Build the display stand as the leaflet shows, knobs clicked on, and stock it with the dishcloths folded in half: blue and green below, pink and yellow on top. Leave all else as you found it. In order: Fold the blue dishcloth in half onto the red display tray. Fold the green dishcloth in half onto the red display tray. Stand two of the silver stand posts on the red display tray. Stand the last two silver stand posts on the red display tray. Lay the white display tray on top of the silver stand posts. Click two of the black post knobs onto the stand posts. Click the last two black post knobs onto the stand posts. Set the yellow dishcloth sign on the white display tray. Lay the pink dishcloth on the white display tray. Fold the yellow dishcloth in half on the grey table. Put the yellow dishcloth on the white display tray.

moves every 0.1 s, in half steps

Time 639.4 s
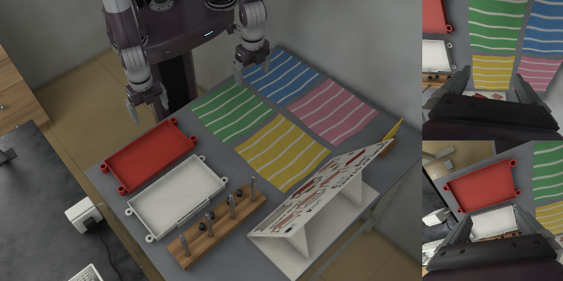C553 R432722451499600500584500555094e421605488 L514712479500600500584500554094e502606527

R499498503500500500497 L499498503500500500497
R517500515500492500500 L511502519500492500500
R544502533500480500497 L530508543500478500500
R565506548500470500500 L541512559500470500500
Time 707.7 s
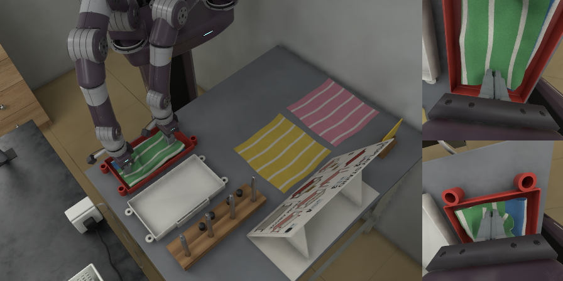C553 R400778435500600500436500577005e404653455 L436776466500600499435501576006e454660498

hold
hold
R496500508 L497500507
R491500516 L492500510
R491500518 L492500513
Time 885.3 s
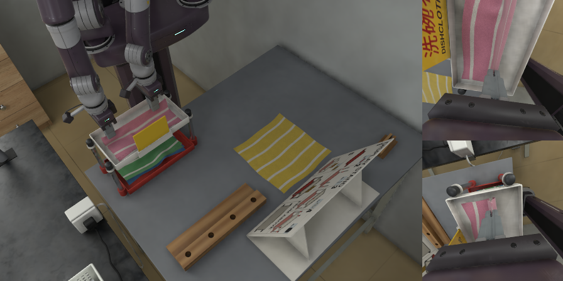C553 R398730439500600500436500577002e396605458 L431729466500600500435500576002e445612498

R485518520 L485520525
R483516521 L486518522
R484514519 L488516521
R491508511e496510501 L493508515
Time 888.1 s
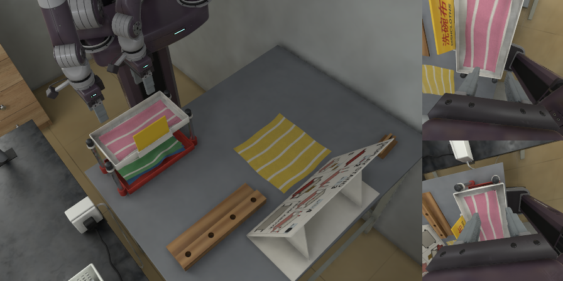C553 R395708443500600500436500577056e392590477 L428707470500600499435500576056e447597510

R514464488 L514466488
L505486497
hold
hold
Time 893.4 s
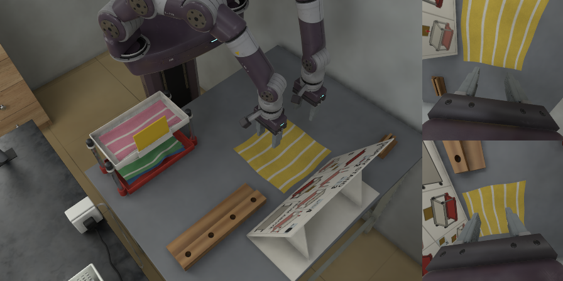C553 R524742436500600500435500576056e481631458 L557742464500600500435499576056e538622489

hold
hold
hold
hold
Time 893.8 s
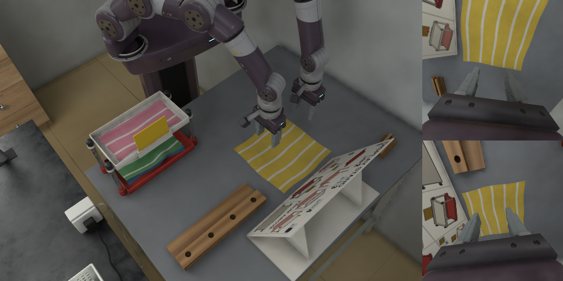C553 R524742436500600500435500576056e481632458 L557742464500600500435500576056e538623489

hold
hold
hold
hold
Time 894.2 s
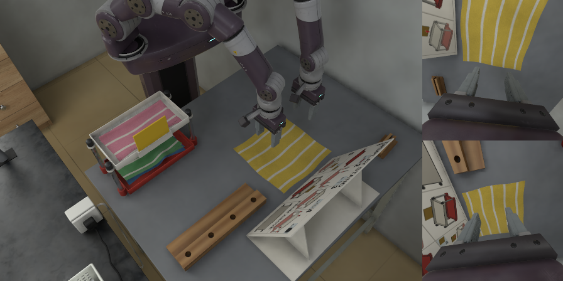C553 R523742436500600500435500576056e481632458 L557742464500600500435500576056e538622489

R499544498 L497542499
R497586499 L496582501
R497602499 L494596502
R497594499 L494588502
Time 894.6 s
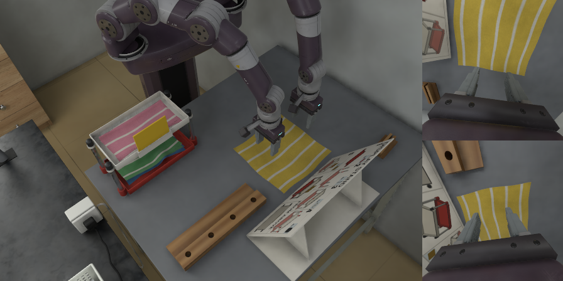C553 R523756436499600500435499576056e484644457 L557755464500600501435499576056e541634485

R496584501 L492580503
R497572502 L495570503
R498558501 L497556502
R498546501 L497544502
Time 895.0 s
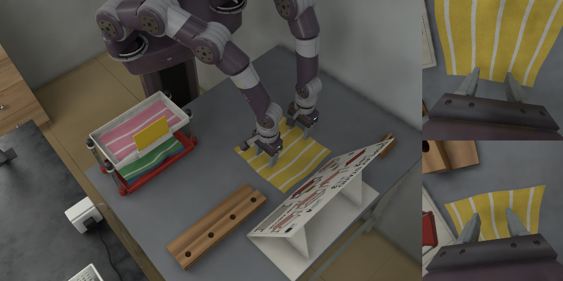C553 R523772436499600500435499576056e485659456 L556771464500600501435499576056e542648483

R499534498 L496534501
R500526500 L496526501
R498522501 L497520499
R498518501 L498516501
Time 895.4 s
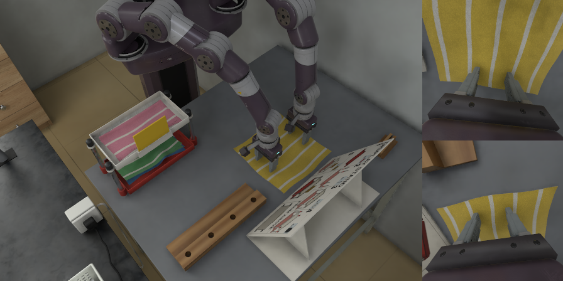C553 R523779436500600500435500576056e485665456 L556777464500600500435500576056e542654482

R497512499 L498512501
R499506498 L498506501
hold
L498504501
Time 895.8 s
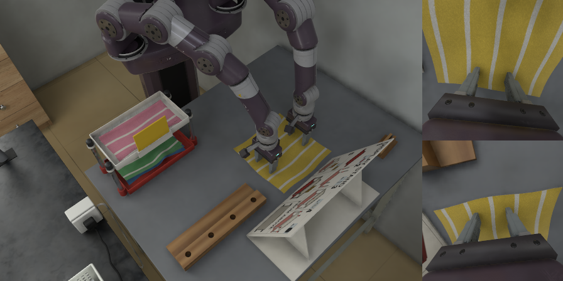C553 R523781436500600500435500576056e485668456 L556779464500600500435500576056e543656482

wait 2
R498502501
R498504501500500500490 L498504501500500500490
hold
L498504501500500500495
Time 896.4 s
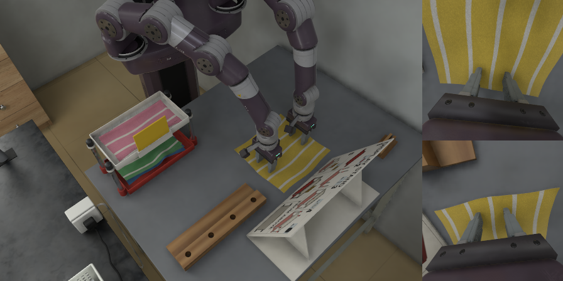C553 R523781436500600500435500576047e485668456 L556779464500600500435500576047e543656482

R498504501500500500497
hold
hold
R497504502500500500490 L498504501500500500490
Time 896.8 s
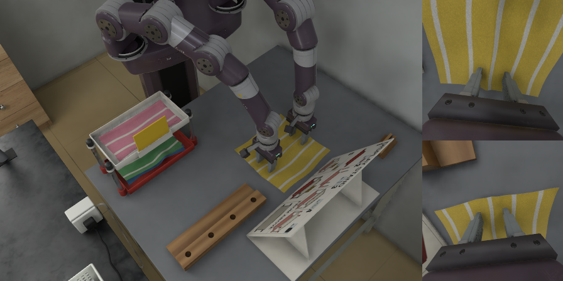C553 R523781436500600500435500576045e485668456 L556779464500600500435500576045e543656482

hold
R497504502500500500497 L497504502500500500497
hold
hold
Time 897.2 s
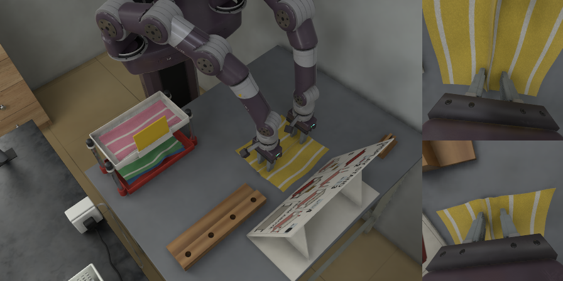C553 R523781436500600500435500576034e485668456 L556779464500600500436500576034e543656482

R497504499500500500490 L498504501500500500490
R497504499500500500490 L498504501500500500490
R497504499500500500497 L498504501500500500496
hold
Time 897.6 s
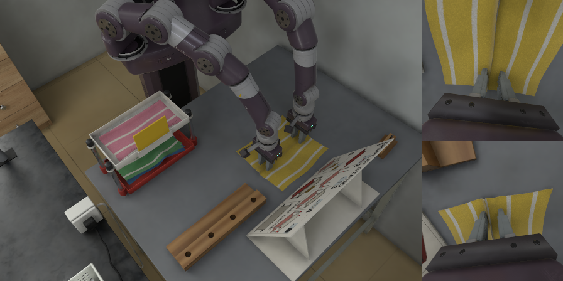C553 R523781436500600500435500576024e485668456 L556779464500600500436500576023e543656482

hold
R497504502
R497504502500500500490 L497504502500500500490
R497504502500500500490
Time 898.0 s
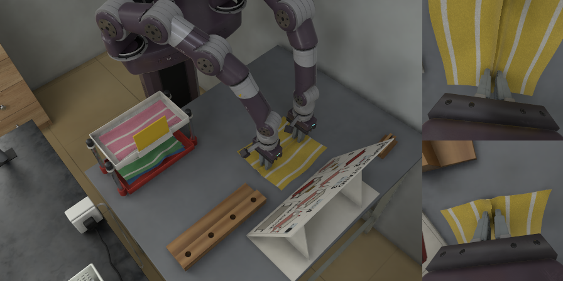C553 R523781436500600500435500576014e485668456 L556779464500600500436500576014e543656482

R496504501500500500496 L497504502500500500497
hold
hold
R495504503500500500494 L498504501500500500494
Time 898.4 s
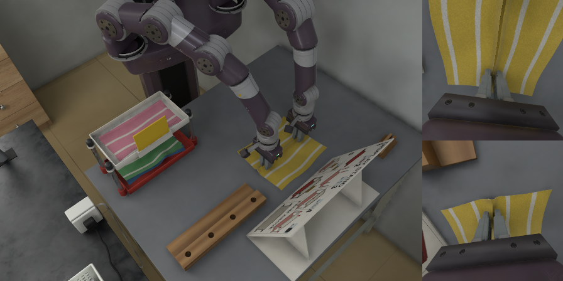C553 R523781436500600500435500576012e485668456 L556779464500600500436500576012e543656482

R495504503500500500494 L498504501500500500494
hold
hold
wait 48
R495504503501500502505 L498504501500500500509
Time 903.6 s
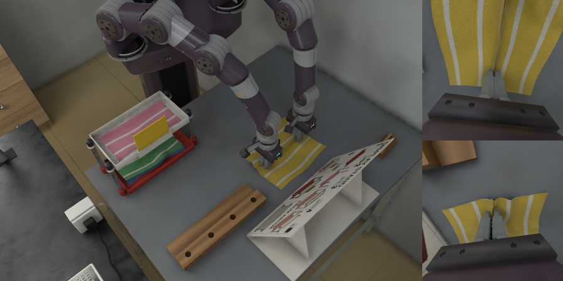C553 R523781436500600499435501576008e485668456 L556779464500600500436500576004e543656482

hold
hold
hold
R494504502502500499513 L497504502500500500513
